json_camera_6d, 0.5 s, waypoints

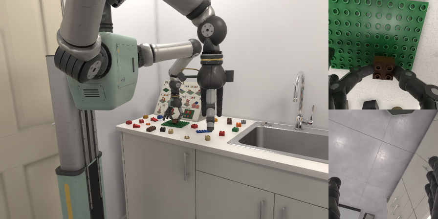R 132 23 683, 3 98 22, 21 -22 95, 126, tips 0 -75 145, 23 74 147, 0 74 147, -23 74 147. L 76 65 1632, 3 97 22, 86 9 -51, 25, tips 0 22 144, 23 -78 145, 0 -20 146, -23 -78 145. Base. Camera 468, -3 -98 -22
{"right": {"position": [0.132, 0.023, 0.683], "rotation": [-0.978, -0.014, 0.210, 0.207, -0.218, 0.954], "gripper": 0.126, "thumb": [0.000, -0.075, 0.145], "index": [0.023, 0.074, 0.147], "middle": [0.000, 0.074, 0.147], "ring": [-0.023, 0.074, 0.147]}, "left": {"position": [0.076, 0.065, 1.632], "rotation": [0.518, -0.204, 0.831, 0.855, 0.092, -0.510], "gripper": 0.025, "thumb": [0.000, 0.022, 0.144], "index": [0.023, -0.078, 0.145], "middle": [0.000, -0.020, 0.146], "ring": [-0.023, -0.078, 0.145]}, "base": [0.000, 0.000, 0.000]}

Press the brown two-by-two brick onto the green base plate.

{"right": {"position": [0.132, 0.023, 0.683], "rotation": [-0.978, -0.014, 0.209, 0.207, -0.219, 0.953], "gripper": 0.126, "thumb": [0.000, -0.075, 0.145], "index": [0.023, 0.074, 0.147], "middle": [0.000, 0.074, 0.147], "ring": [-0.023, 0.074, 0.147]}, "left": {"position": [0.072, 0.063, 1.637], "rotation": [0.518, -0.204, 0.831, 0.855, 0.092, -0.510], "gripper": 0.010, "thumb": [0.000, -0.004, 0.132], "index": [0.023, -0.079, 0.145], "middle": [0.000, 0.019, 0.124], "ring": [-0.023, -0.079, 0.145]}, "base": [0.000, 0.000, 0.000]}
